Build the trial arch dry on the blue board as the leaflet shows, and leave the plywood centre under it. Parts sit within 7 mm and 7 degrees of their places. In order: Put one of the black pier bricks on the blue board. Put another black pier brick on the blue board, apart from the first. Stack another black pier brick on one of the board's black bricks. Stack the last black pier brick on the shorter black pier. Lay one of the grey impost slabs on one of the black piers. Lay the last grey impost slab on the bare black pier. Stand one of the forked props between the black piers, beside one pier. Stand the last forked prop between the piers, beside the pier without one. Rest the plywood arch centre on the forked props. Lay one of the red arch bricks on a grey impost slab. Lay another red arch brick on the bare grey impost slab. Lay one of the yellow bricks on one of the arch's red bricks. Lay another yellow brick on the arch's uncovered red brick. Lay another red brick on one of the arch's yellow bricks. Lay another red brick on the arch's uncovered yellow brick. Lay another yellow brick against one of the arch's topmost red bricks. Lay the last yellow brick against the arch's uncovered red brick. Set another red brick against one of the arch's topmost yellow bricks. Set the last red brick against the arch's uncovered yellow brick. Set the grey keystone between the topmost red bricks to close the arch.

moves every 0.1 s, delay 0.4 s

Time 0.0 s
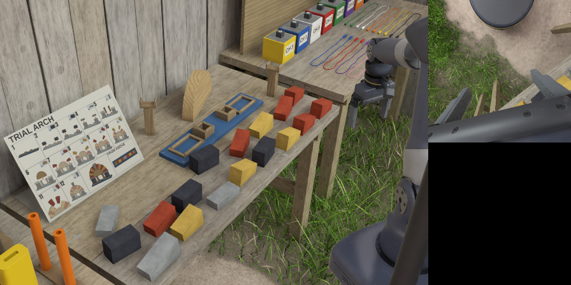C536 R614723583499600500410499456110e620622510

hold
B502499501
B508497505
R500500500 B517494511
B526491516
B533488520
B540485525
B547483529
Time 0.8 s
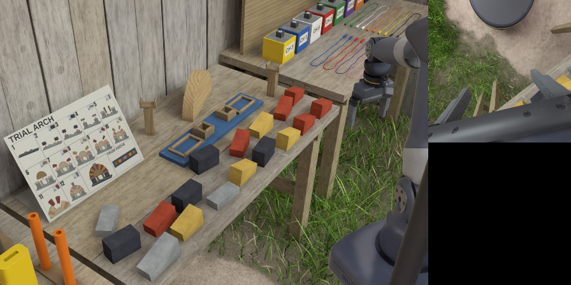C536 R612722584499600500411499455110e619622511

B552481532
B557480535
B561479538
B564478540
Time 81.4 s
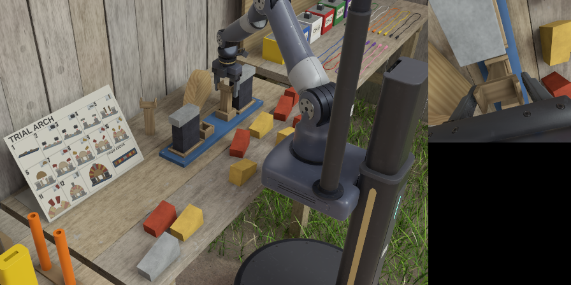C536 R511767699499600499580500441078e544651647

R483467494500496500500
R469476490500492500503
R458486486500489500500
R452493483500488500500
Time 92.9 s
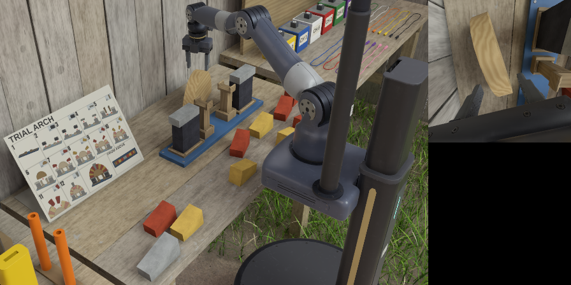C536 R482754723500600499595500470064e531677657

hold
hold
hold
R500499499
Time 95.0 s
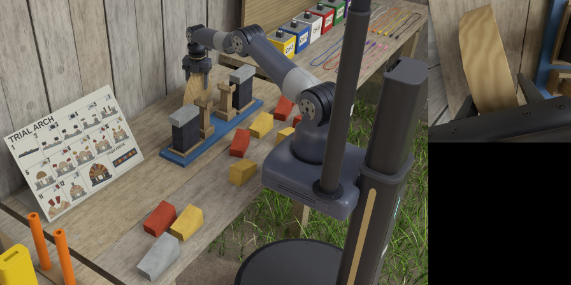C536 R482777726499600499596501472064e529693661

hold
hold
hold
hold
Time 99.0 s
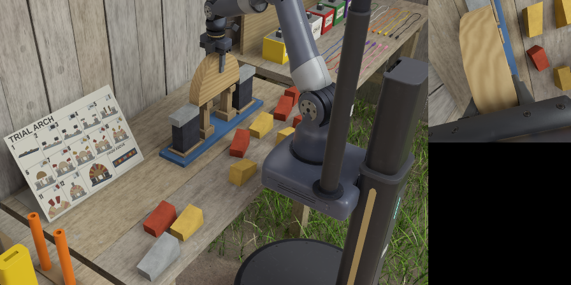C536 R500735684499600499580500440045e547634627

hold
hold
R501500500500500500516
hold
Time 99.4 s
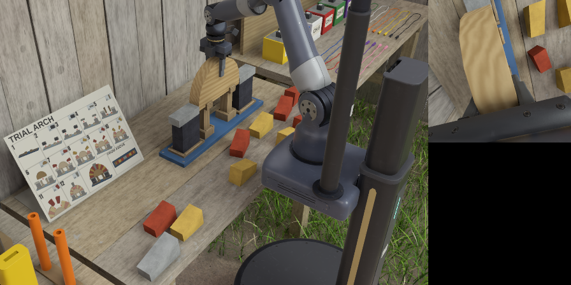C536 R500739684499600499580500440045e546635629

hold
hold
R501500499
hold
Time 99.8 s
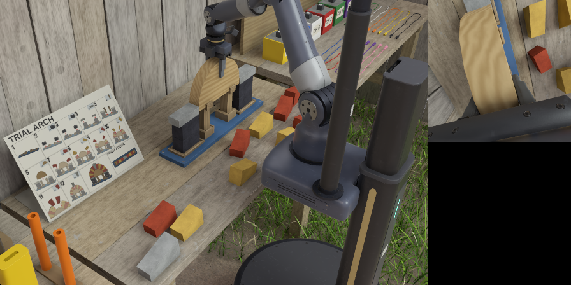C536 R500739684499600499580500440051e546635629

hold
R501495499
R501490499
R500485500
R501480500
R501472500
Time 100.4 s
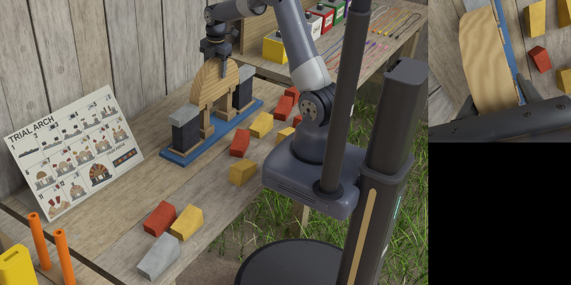C536 R500739684499600499580500440061e546635629

R501467500
R501467499
R501471499
R501477500
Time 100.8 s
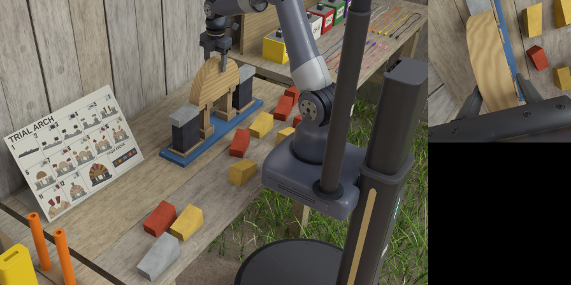C536 R500732684499600499580500440061e547634627

R501484500
R501491500
hold
hold
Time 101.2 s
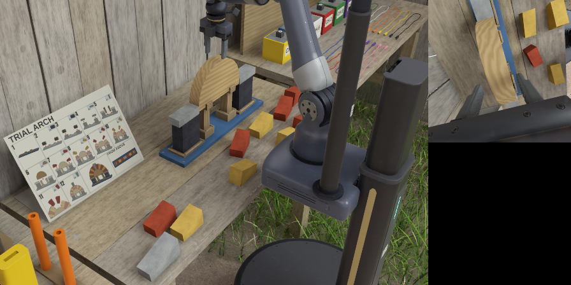C536 R500718684499600499580500440061e550630623

hold
hold
hold
R501500500
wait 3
B496498500
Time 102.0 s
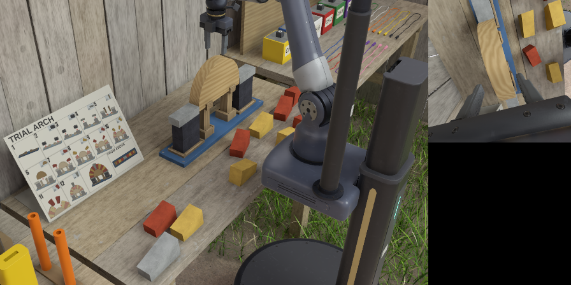C536 R500715684499600499580500440061e551630622

B487491501
R502499499 B474483501
B463476501
B456472501
B457472502
B462475502
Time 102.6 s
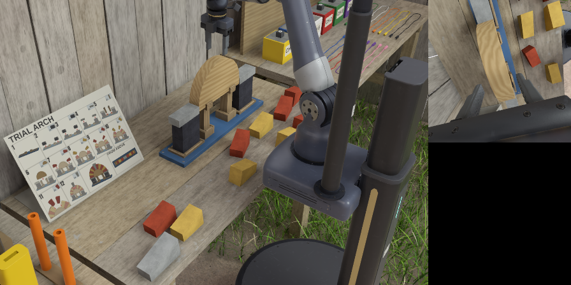C536 R502716684500600499580500441061e554630622

B471481501
B485490500
hold
hold
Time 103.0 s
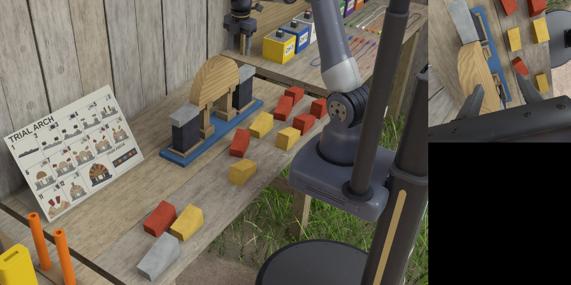C536 R524715682499600499581500441061e574630621

hold
hold
R502499500500500500508
R505499500
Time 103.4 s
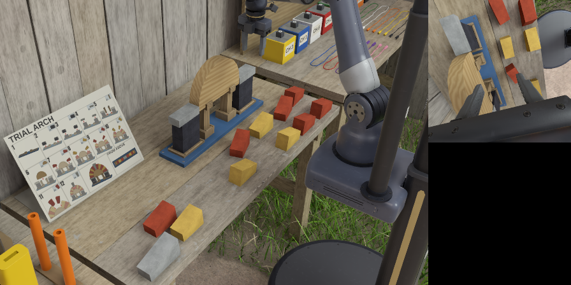C536 R533715681499600499581500441061e584630620

R510500501
R518507505500499500500
R523516510500498500500
R527527515500497500500
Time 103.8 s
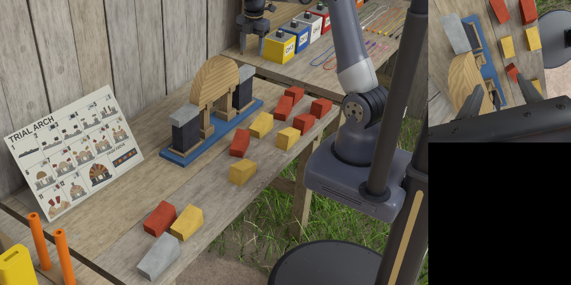C536 R532715681499600499581500441066e583630620

R528536519500496500500
R528541521500495500500
R527543521501495500500
R526544521501495500500
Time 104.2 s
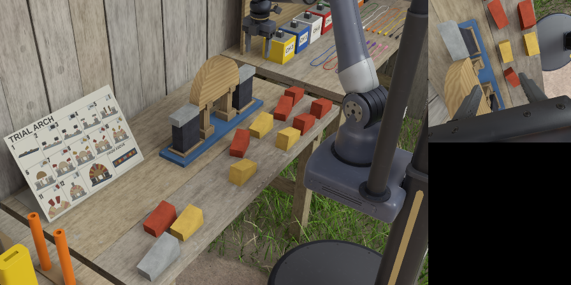C536 R539719684499600499582500442069e586629621

R526544521500494500500
R525545521500494500500
R524544521501495500500
R522544520501495500500
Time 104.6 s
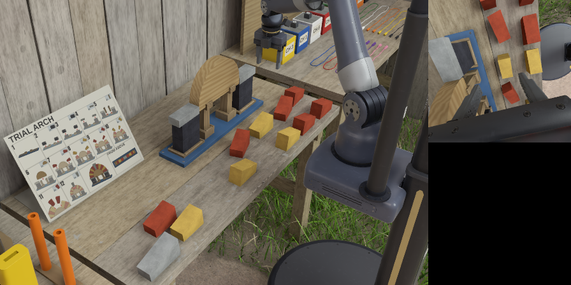C536 R551736692499600499585500448069e587634630

R521544519501495500500
R519541517501496500500
R516536513500497500500
R510528509
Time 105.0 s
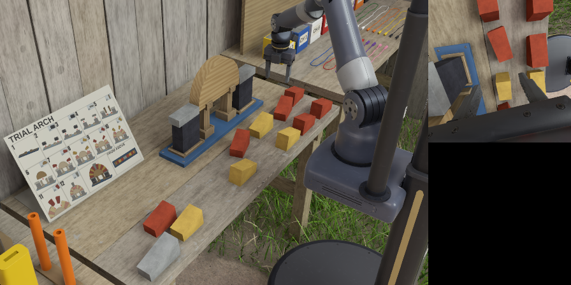C536 R561756702499600499589500455069e588643643

R506520505501499500500
R502509502
R501502499
hold
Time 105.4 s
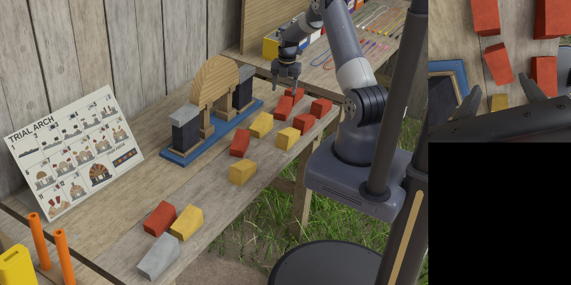C536 R569774709499600499592500461069e589655654

hold
hold
hold
hold
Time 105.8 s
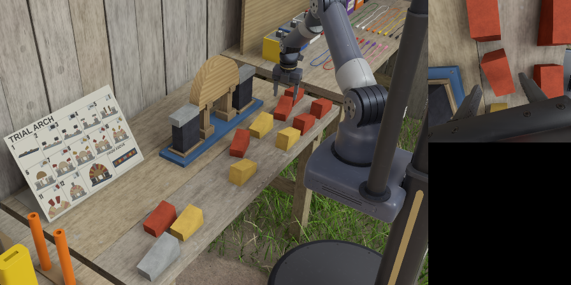C536 R571779711499600500592500462069e589658657

R499499499
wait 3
R501510500
R501523499
R500533499500501500500
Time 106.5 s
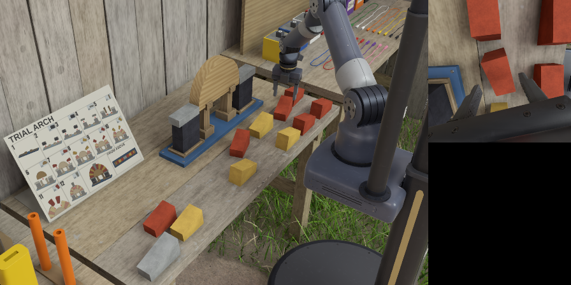C536 R571779711499600500592500462069e589658657

R500536499
R500530499
R500520500
R501511499
R501506499
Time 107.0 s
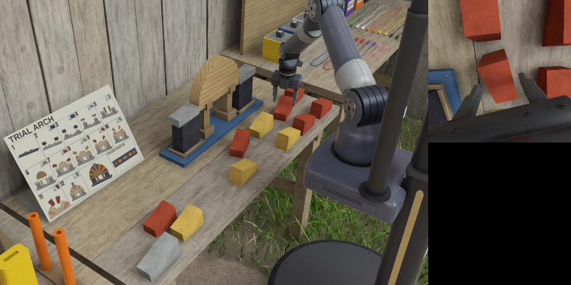C536 R571788711499600500592500461069e588664660

hold
R500500499
R500500499500500500472
hold
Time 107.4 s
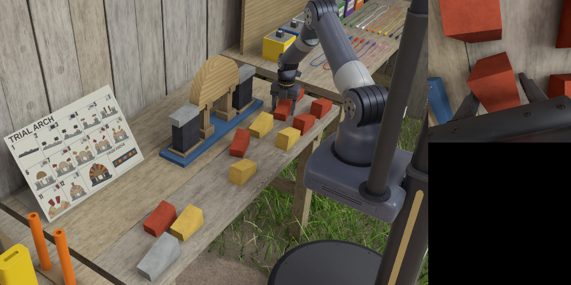C536 R571798711499600500592500461069e587671664

hold
hold
hold
hold
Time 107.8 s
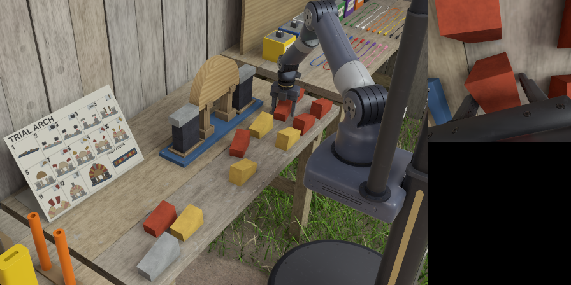C536 R571799711499600500592500461065e587672664

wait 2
R500494499
R501488499
R500477500
R500465501
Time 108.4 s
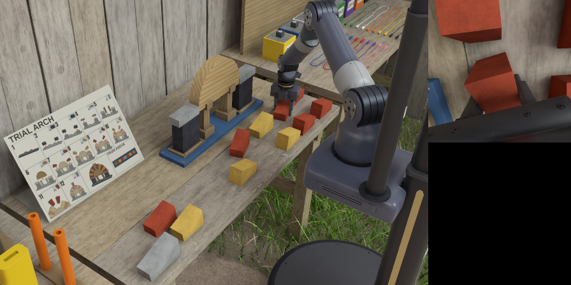C536 R571799711500600500592500461050e587672664

R496455502500501500500
R491449503500503500500
R485448505500505500500
R481448507500506500500
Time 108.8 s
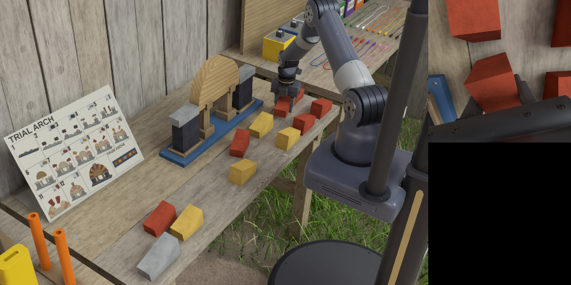C536 R571793711499600500592500461050e587668663

R477451508500506500500
R473453509500506500500
R469455511500506500500
R465461511500505500500
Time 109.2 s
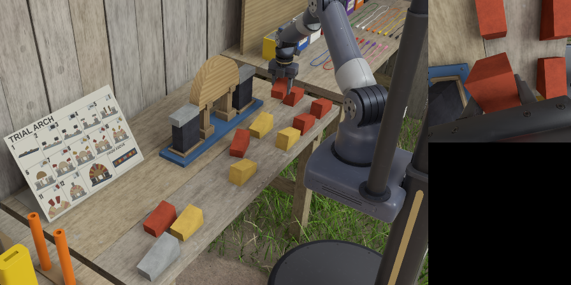C536 R566772713499600500590500456050e588657655

R460468513500505500500
R457476513500506500500
R458489511501505501500
R463501508501504501500
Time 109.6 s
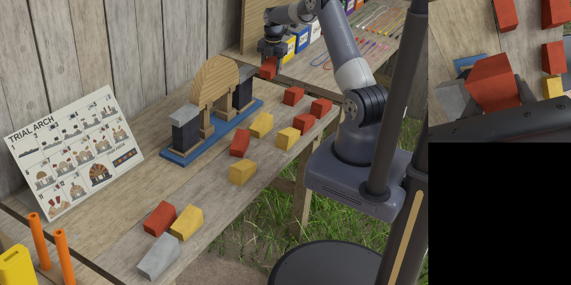C536 R553752717500600499585500448050e584652651

R474508504
R485510500
R494506499
R499500499500500500500
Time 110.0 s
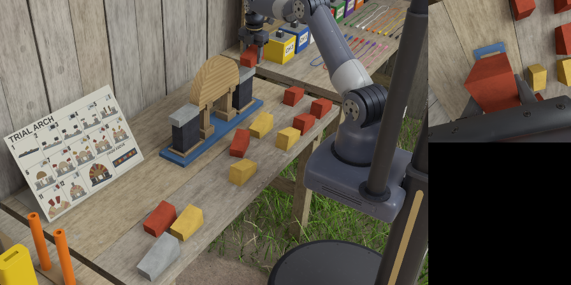C536 R535745723500600499581500442050e576659652

hold
hold
hold
hold
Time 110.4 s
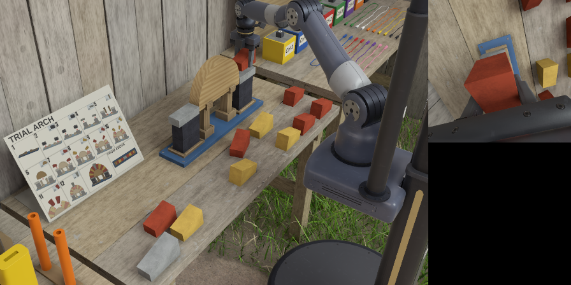C536 R528749723499600499581500441050e571666654

R499504496
R497510494501500500500
R497510493
R498506495
R499503497
R499501498
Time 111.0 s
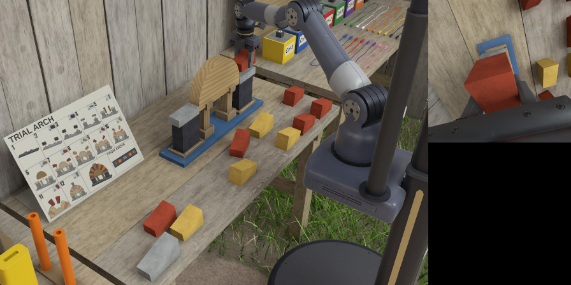C536 R528751722500600499581500441050e571666654

R500500498
hold
hold
R500498499
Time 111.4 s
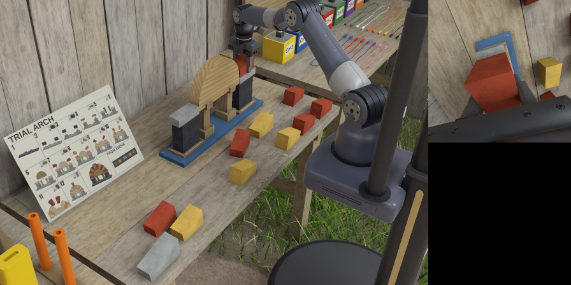C536 R527754721500600500580500441050e570667654

hold
hold
R501499499500501500516
hold
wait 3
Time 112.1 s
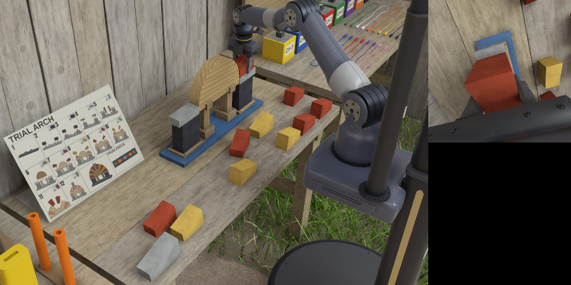C536 R527755721500600500581500441050e569667654

hold
hold
hold
hold
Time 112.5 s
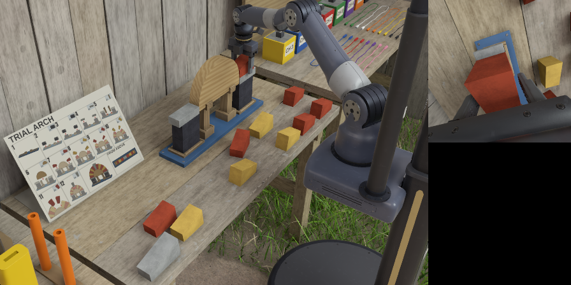C536 R527754721500600500580500440066e570667654

R500495499
R500489499
R501479500
R501470500
R502463498
R505460496
R516468490
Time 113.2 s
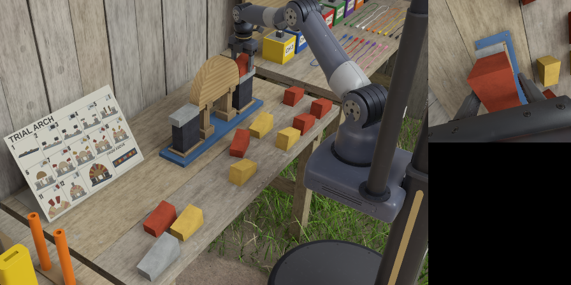C536 R527751720500600500580500440066e570666653

R527478484500500500503
R537492479
R543502476
R544511474
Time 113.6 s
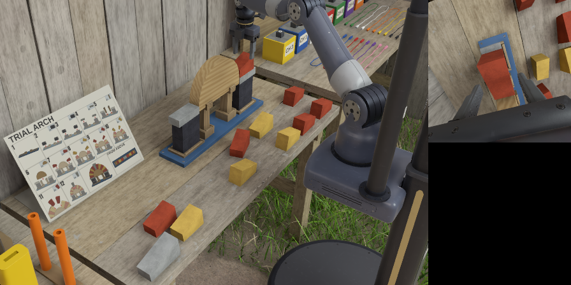C536 R528736719500600500580500440066e572660650

R544517474
R542521476
R542525476
R540528477
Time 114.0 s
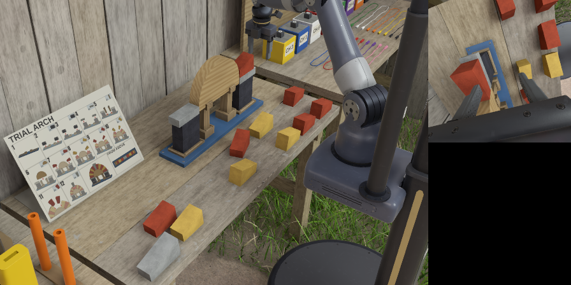C536 R545734710499600500580500440069e581645642

R537529478
R537533478500499500500
R535535480
R532537482
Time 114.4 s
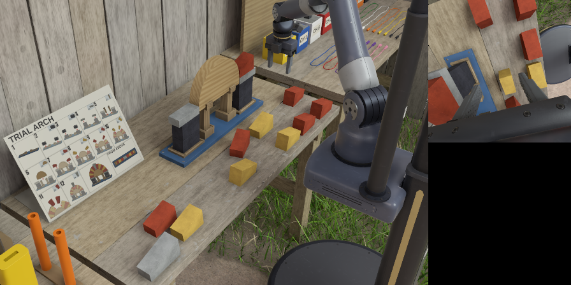C536 R563744700499600500580501440069e590637637

R528539483499500500500
R522538486
R517535490
R510527494
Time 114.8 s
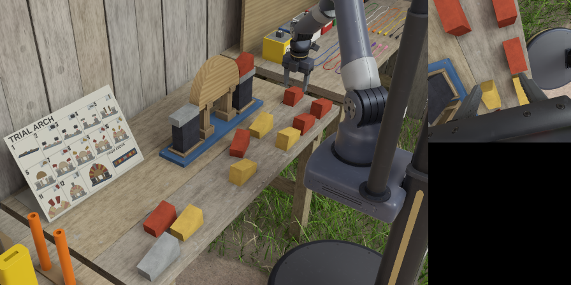C536 R578759691499600500580501440069e595636637

R504518497
R502509498
R501503499
hold
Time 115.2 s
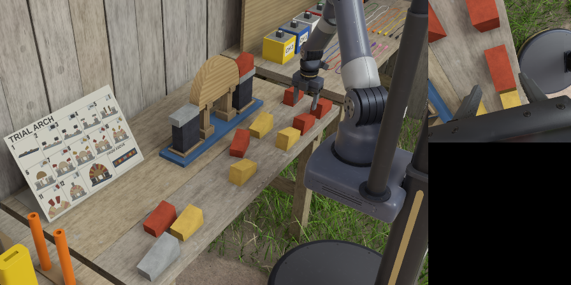C536 R587775685499600499580500440069e598642645

R500499500
R500501500
R500511500
R500522500
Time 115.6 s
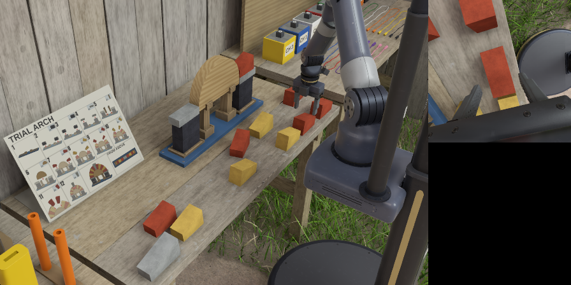C536 R588779685499600499580500440069e597645648

R500532501
R500536500
R500531499
R500521500
R500511500501500500500
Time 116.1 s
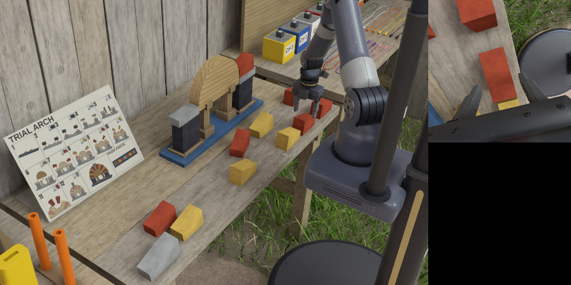C536 R588784685499600499580500440069e597649651

R500505499
R500502499
hold
hold
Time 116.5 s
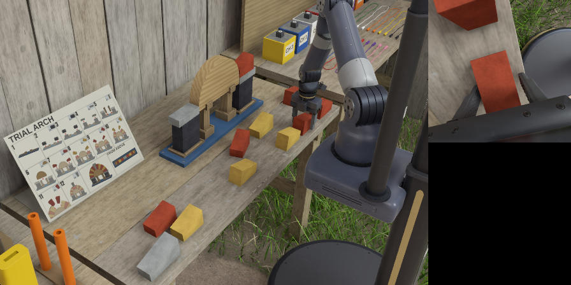C536 R588797685499600499580500440069e595659659

R501499499500500500472
hold
R500500500
R500500500
